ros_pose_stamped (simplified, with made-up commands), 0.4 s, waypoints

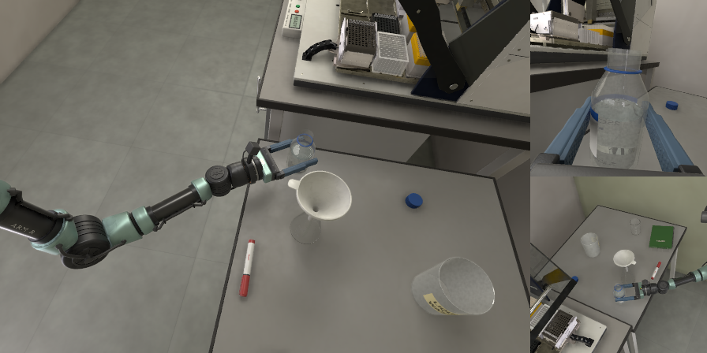R 624 215 116, 94 34 0, 34 -94 0, 64. Camera 456 -203 713, 8 50 -86, 100 -7 5
pose: {position: {x: 0.6245, y: 0.2151, z: 0.1156}, orientation: {x: -0.697, y: -0.123, z: -0.696, w: 0.123}}
gripper: {position: 0.0637}

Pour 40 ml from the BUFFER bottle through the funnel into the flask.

pose: {position: {x: 0.6237, y: 0.2144, z: 0.1250}, orientation: {x: -0.699, y: -0.105, z: -0.695, w: 0.132}}
gripper: {position: 0.0586}
